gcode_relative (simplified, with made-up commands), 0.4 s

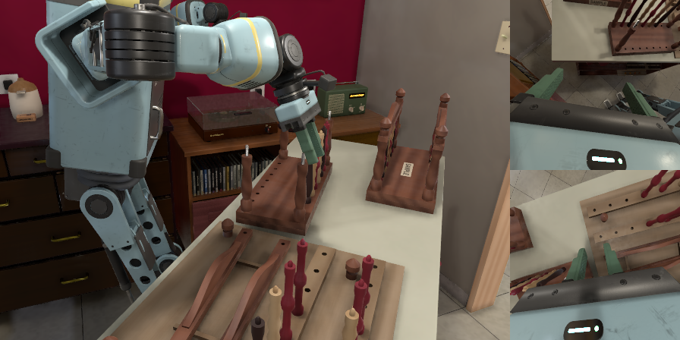R 447 -388 251, 37 -21 -91, -49 -87 0, 32. L 339 350 297, 49 -42 -76, -64 -76 0, 110. Base. Camera 265 -1178 585, 7 90 -42, 100 -7 2

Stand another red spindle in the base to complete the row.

T1 G91 G1 X-24.2 Y-91.9 Z7.2 A0.2 B0.1 C-1.2 S31.6
